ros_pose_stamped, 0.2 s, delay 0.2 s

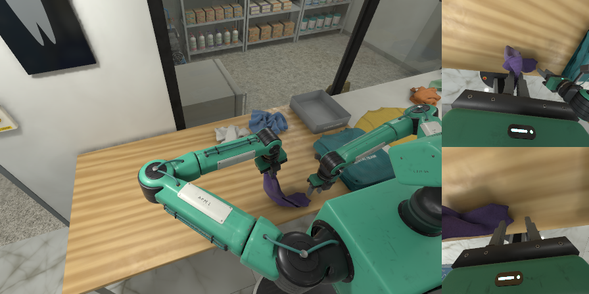R 385 -118 52, 0 9 -100, -3 -100 -9, 42. L 437 94 224, 0 -24 -97, 7 -97 23, 7. Base. Camera -24 441 990, 64 -19 -74, -30 -95 -2
right_pose: {position: {x: 0.3854, y: -0.1176, z: 0.0520}, orientation: {x: -0.999, y: 0.013, z: 0.002, w: 0.047}}
right_gripper: {position: 0.0424}
left_pose: {position: {x: 0.4371, y: 0.0939, z: 0.2239}, orientation: {x: 0.992, y: 0.034, z: -0.004, w: 0.118}}
left_gripper: {position: 0.0066}
base: {forward: 0.0000, left: 0.0000, turn_left: 0.000}

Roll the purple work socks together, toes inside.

right_pose: {position: {x: 0.3846, y: -0.1284, z: 0.0557}, orientation: {x: -0.998, y: 0.013, z: -0.001, w: 0.060}}
left_pose: {position: {x: 0.4083, y: 0.0782, z: 0.2463}, orientation: {x: 0.992, y: 0.092, z: -0.004, w: 0.085}}
left_gripper: {position: 0.0071}
base: {forward: 0.0000, left: -0.0001, turn_left: 0.000}
